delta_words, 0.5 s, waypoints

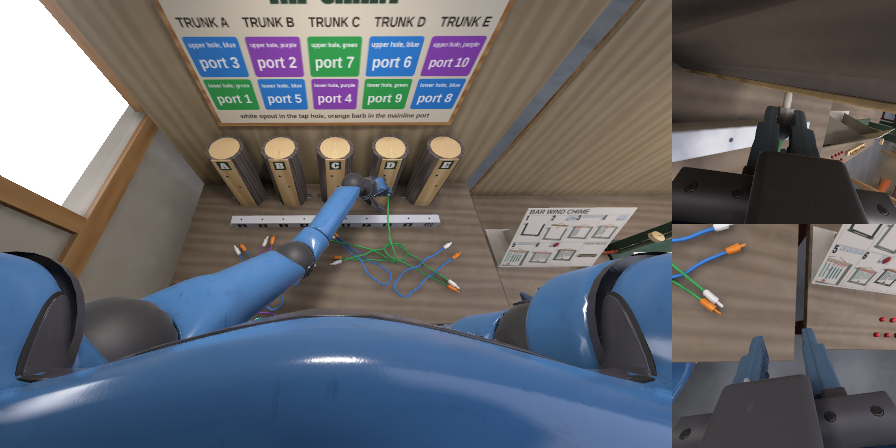R 549 643 117, 22 84 50, 91 -36 20, 36. L 201 729 535, 65 66 37, 71 -70 1, 15. Base. Head 0 62. Camera 1738, 0 88 47, 100 0 0

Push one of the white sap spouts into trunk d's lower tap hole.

R away 1 L up 1 away 10 tipaway 0 close 15 B500500500
